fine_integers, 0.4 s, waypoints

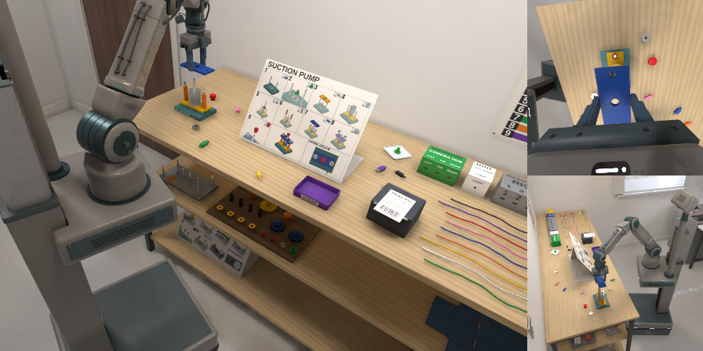R 492 362 205, -1 0 -100, 95 31 -1, 53. Base. Camera -116 -840 751, 49 61 -62, 81 -58 7
49246,36228,20510,-18387,-25414,83,5339,0,0,0

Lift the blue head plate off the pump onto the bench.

50494,23827,10808,-18389,-25383,126,4339,2,-1,-3
